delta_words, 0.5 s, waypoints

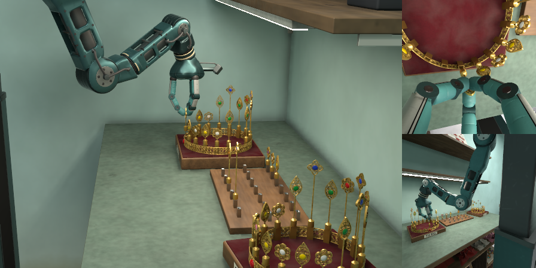R -34 396 1588, 2 97 -23, -40 -20 -89, 0, tips 0 -7 151, 6 3 152, -10 6 152. Base. Camera 534, 0 28 96, 100 -1 0

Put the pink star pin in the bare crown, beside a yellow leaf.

R down 13t500511494i485491490m516491490 B500500500
